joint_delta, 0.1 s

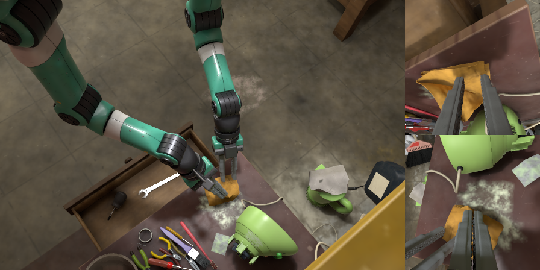R joints -32 -1 83 0 -44 -145, 341 14 565, 51 32 -80, 4 -93 -35, 2. L joints -21 -9 85 4 -44 -7, 308 70 529, 48 -23 -85, 44 90 0, 22. Torso joints 294. Base. Camera 513 -270 1663, -28 29 -91, 61 79 6

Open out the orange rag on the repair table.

R500500500501500500498 L503507483503510495500
